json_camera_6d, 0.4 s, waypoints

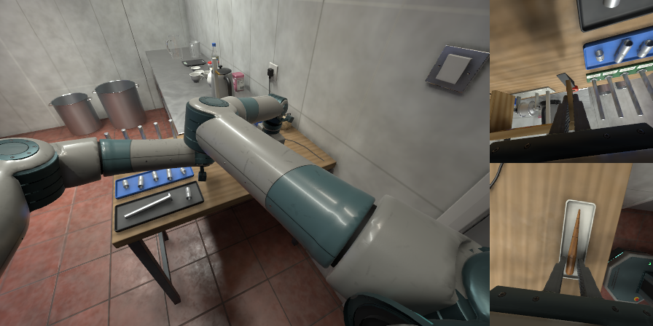R 86 7 845, -6 77 64, 41 60 -69, 28. L -181 -67 801, -25 -14 96, -96 19 -22, 10. Camera 588, 0 -75 -66
{"right": {"position": [0.086, 0.007, 0.845], "rotation": [0.911, -0.215, 0.351, 0.407, 0.603, -0.686], "gripper": 0.028}, "left": {"position": [-0.181, -0.067, 0.801], "rotation": [0.154, 0.971, 0.181, -0.957, 0.192, -0.217], "gripper": 0.010}}

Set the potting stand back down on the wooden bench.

{"right": {"position": [0.116, -0.045, 0.805], "rotation": [0.912, -0.212, 0.352, 0.406, 0.598, -0.691], "gripper": 0.069}, "left": {"position": [-0.140, -0.067, 0.825], "rotation": [0.155, 0.971, 0.183, -0.957, 0.193, -0.216], "gripper": 0.000}}
